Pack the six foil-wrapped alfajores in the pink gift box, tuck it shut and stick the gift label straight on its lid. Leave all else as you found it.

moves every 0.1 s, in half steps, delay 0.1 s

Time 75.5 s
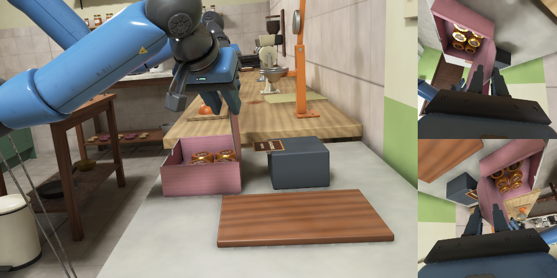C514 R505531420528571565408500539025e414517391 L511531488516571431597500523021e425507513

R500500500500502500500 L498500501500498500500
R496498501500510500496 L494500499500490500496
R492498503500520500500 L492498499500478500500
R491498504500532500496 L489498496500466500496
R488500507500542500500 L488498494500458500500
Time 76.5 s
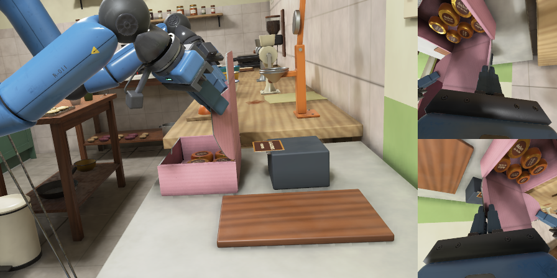C514 R501531423560571537448500585009e394523396 L506531485554571454565500576003e401520505

R495500514500550500500 L492502486500450500500
R497500512500550500497 L493502488500450500500
R496500515502550499500 L495502486500450500500
R495502514501550494500 L492502486498450497500
R491504514501546492500 L488504487497454492500
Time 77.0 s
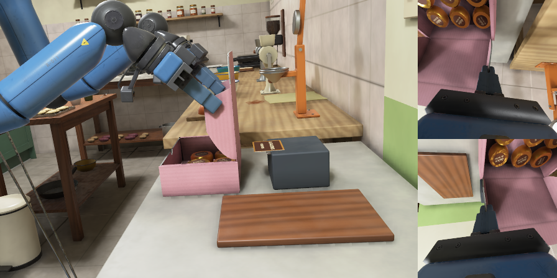C514 R500531427571570505493501600002e390524399 L504531482570570485522500598002e390523500

R484508512503540490500 L482508489497462490500
R477512512503532490505 L474512492496468491500
R469518508503518490500 L466518495496480491500
R464524505503508488500 L462524499496494488500
R461530504503502488500 L460530500494500489505
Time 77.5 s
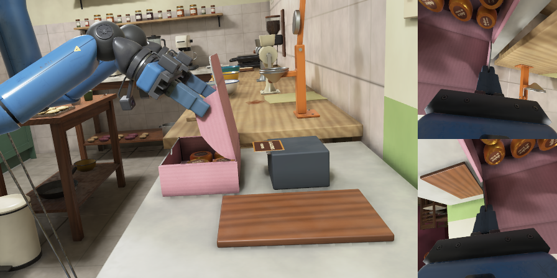C514 R493534430579560488517498598003e383525397 L497534480580560501497502600003e377525501

R462534503503498488500 L461536501494502489500
R465538503503498488500 L466540501497502490500
R470542503503498488500 L470544500497502490500
R474544502504496489500 L476546501497502490500
R477544502503496490500 L478546501499502488500
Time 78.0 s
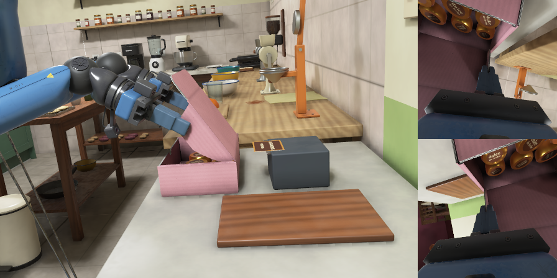C514 R484543431587549489516494599003e371524388 L488543481587549497499507600003e361524505

R483544500500494490500 L484544502502504489500
R486542498497492492500 L487542502504506492500
R490534497494492495500 L492536503505506494500
R496526498495494496500 L495528504506506495500
R499516498
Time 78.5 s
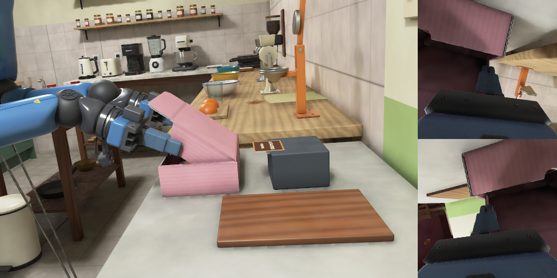C514 R480552430591540492510497599003e366523384 L484551482592540494505504600003e354523507

R502510499 L501510502502502503500
hold
R503504500500500503500
hold
L503504500501500502521
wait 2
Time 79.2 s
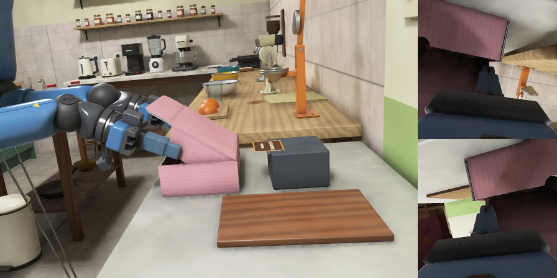C514 R480552430591540492510497599002e366523384 L484552482591540494506502600003e354523507

hold
hold
R502504499
L497498500
L482492503
